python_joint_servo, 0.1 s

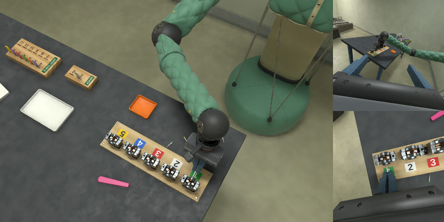R joints 64 19 -56 86 45 -97 -132, 928 -9 72, 35 2 -94, 6 -100 0, 4. L joints 10 49 22 132 -74 66 -19, 584 354 318, 49 -85 -20, -86 -51 5, 110. Torso joints 627. Camera 1220 114 1056, -37 -29 -88, -56 83 -4
right.servo_j([1.114, 0.323, -0.982, 1.506, 0.792, -1.693, -2.308])
right.gripper.move(0.004)
left.servo_j([0.172, 0.857, 0.384, 2.300, -1.284, 1.155, -0.333])
left.gripper.move(0.110)
torso.move(0.627)

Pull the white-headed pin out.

right.servo_j([1.111, 0.325, -0.982, 1.514, 0.793, -1.699, -2.303])
right.gripper.move(0.000)
left.servo_j([0.172, 0.856, 0.385, 2.298, -1.284, 1.155, -0.334])
